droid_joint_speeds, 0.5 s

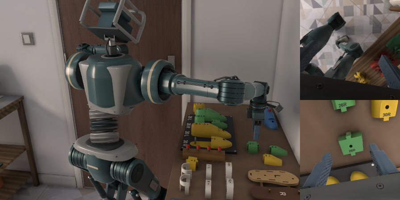R joints 71 107 -86 104 -88 75 -111, 271 -568 86, 1 0 -100, -95 -30 -1, 67. L joints 96 41 -78 142 105 -96 148, 250 120 202, 0 -1 -100, 70 -71 1, 110. Torso joints 349. Base. Camera -965 -794 716, 79 49 -36, 51 -86 -4

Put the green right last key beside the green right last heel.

[-0.09, -0.06, -0.14, -0.01, -0.04, -0.22, 0.04, 0.39, 0.00, 0.00, 0.00, 0.00, 0.00, 0.00, 0.00, 0.00, 0.000, 0.000, 0.000, 0.000]
